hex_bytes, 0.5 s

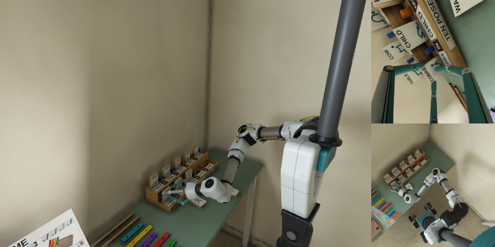R -90 773 1003, -75 47 47, -28 41 -87, 43, tips 0 -35 199, 11 6 195, -30 20 200. Base. Camera 847, 0 35 94, 100 0 0

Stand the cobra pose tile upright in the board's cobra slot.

7FF7FD7DA68EA8B7F1BB280071C81E80F805802737902841800800800
